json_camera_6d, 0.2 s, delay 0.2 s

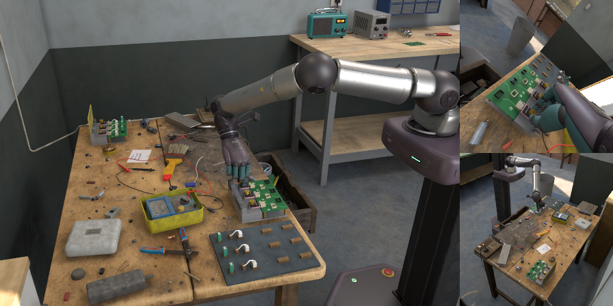R 35 86 1264, 1 89 45, 37 42 -83, 1, tips 15 36 125, 15 60 126, 7 45 70, -10 42 62, -22 41 56. Base. Camera 714, -1 -89 -46
{"arm": {"position": [0.035, 0.086, 1.264], "rotation": [0.929, -0.177, 0.325, 0.370, 0.419, -0.829], "gripper": 0.001, "thumb": [0.015, 0.036, 0.125], "index": [0.015, 0.060, 0.126], "middle": [0.007, 0.045, 0.070], "ring": [-0.010, 0.042, 0.062], "little": [-0.022, 0.041, 0.056]}, "base": [0.000, 0.000, 0.000]}

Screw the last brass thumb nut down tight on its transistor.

{"arm": {"position": [0.036, 0.086, 1.264], "rotation": [0.929, -0.178, 0.323, 0.369, 0.419, -0.829], "gripper": 0.009, "thumb": [0.014, 0.031, 0.125], "index": [0.018, 0.064, 0.126], "middle": [0.007, 0.045, 0.069], "ring": [-0.010, 0.042, 0.062], "little": [-0.021, 0.041, 0.055]}, "base": [0.000, 0.000, 0.000]}
